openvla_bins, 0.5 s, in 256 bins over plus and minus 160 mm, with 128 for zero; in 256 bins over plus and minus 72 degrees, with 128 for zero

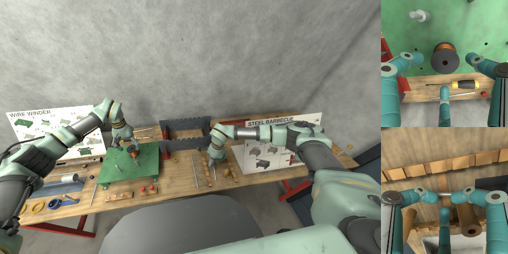R 130 192 749, 0 69 72, 51 -62 60, 22, tips 0 -19 132, 17 10 133, -16 10 133. L -320 95 700, 0 70 71, -82 40 -40, 76, tips 0 46 147, 40 -23 147, -40 -23 146. Base. Camera 1523, 0 -69 -72

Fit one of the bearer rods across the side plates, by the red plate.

128 140 140 128 128 128 40 128 128 128 128 128 128 128 128 128 128 128 128 128 128 128 136 128 128 128 128 128 128 128 128 128 128 128 128
